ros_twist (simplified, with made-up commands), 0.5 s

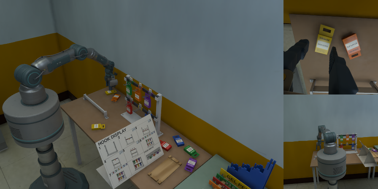R 742 -81 67, -1 0 -100, -55 -83 0, 62. Base. Camera -760 -1264 1240, 73 41 -55, 50 -87 1

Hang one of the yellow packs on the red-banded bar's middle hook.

twist: {linear: {x: 0.002, y: 0.003, z: -0.086}, angular: {x: -0.01, y: -0.02, z: 0.00}}
gripper: {position: 0.062}
cmd_vel: {linear: {x: 0.000, y: 0.000}, angular: {z: 0.000}}
